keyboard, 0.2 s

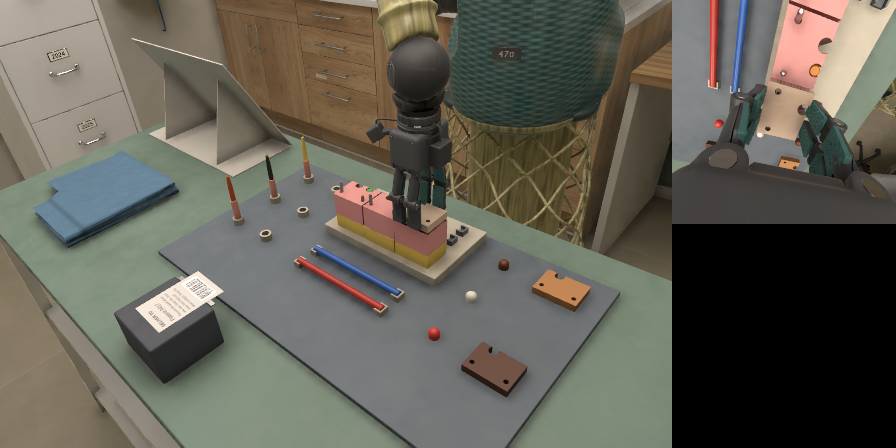R 89 489 713, 0 100 0, 70 0 71, 54. Base. Camera 618, -6 58 81, 100 10 0

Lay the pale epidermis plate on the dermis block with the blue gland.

> f3 x9
